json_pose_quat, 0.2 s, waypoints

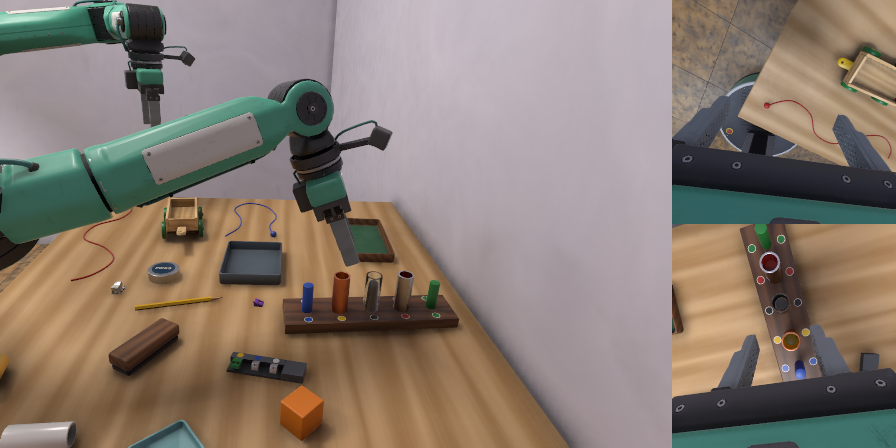R 680 -640 925, 34 -18 -92, -43 -90 1, 55. L 498 -52 990, 0 0 -100, 0 -100 0, 110. Camera 365 -1129 1208, 47 79 -39, 87 -48 8
{"right": {"position": [0.680, -0.640, 0.925], "rotation": [0.050, 0.957, -0.213, 0.191], "gripper": 0.055}, "left": {"position": [0.498, -0.052, 0.990], "rotation": [0.001, -1.000, 0.000, 0.001], "gripper": 0.110}}

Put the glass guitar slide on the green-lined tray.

{"right": {"position": [0.693, -0.648, 0.912], "rotation": [0.055, 0.947, -0.234, 0.215]}, "left": {"position": [0.498, -0.053, 0.990], "rotation": [0.000, -1.000, 0.000, 0.000]}}
